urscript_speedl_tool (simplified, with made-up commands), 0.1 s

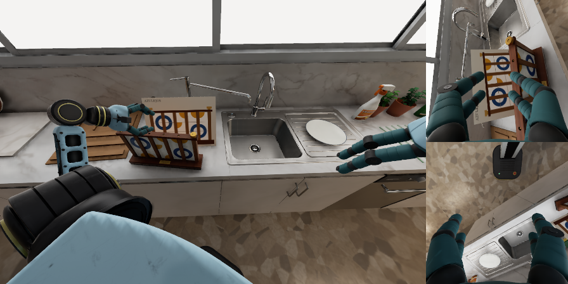R 306 229 119, 0 100 0, -85 0 52, 112, tips 19 -66 131, 19 66 131, -19 66 131, -19 -66 131. L -250 361 426, 58 59 57, -12 75 -65, 41, tips 19 29 131, 19 -28 131, -19 -28 131, -19 28 131. Base. Head 32 49. Camera 1631, 0 75 66, 100 0 0

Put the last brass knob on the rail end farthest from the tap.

right: speedl(in_tool([0.000, 0.000, 0.000, 0.00, 0.00, 0.00]), a=5)
right: rq_move(0)
right: set_thumb([0.000, 0.000, 0.000])
right: set_index([0.000, 0.000, 0.000])
right: set_middle([0.000, 0.000, 0.000])
right: set_ring([0.000, 0.000, 0.000])
left: speedl(in_tool([0.000, 0.000, 0.000, 0.00, 0.00, 0.00]), a=5)
left: rq_move(162)
left: set_thumb([0.000, 0.000, 0.000])
left: set_index([0.000, 0.000, 0.000])
left: set_middle([0.000, 0.000, 0.000])
left: set_ring([0.000, 0.000, 0.000])
set_base([-0.117, 0.265, -0.08])
set_head([0.00, 0.00])
